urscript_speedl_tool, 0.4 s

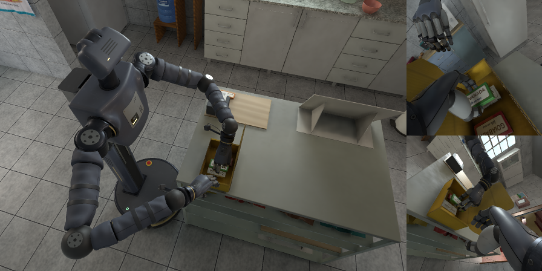R 26 968 385, 43 90 3, 46 -24 86, 39, tips 15 20 124, 21 74 125, 4 74 125, -13 75 121, -27 77 109. L 82 1057 545, -1 100 0, 28 0 96, 40, tips 14 -17 124, 24 -73 125, 6 -73 126, -10 -42 56, -22 -42 51. Base. Camera 2002, 1 83 56, 100 -1 0

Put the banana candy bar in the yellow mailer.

speedl(in_tool([0.000, 0.000, 0.000, 0.00, 0.00, 0.00]), a=5) # right
rq_move(150) # right
set_thumb([0.000, 0.000, 0.000]) # right
set_index([0.000, 0.000, 0.000]) # right
set_middle([0.000, 0.000, 0.000]) # right
set_ring([0.000, 0.000, 0.000]) # right
set_little([0.000, 0.000, 0.000]) # right
speedl(in_tool([0.000, -0.009, 0.082, 0.00, 0.00, 0.00]), a=5) # left
rq_move(187) # left
set_thumb([0.000, 0.000, 0.000]) # left
set_index([0.000, 0.000, 0.000]) # left
set_middle([0.000, 0.000, 0.000]) # left
set_ring([0.000, 0.000, 0.000]) # left
set_little([0.000, 0.000, 0.000]) # left
set_base([0.000, 0.000, 0.000])
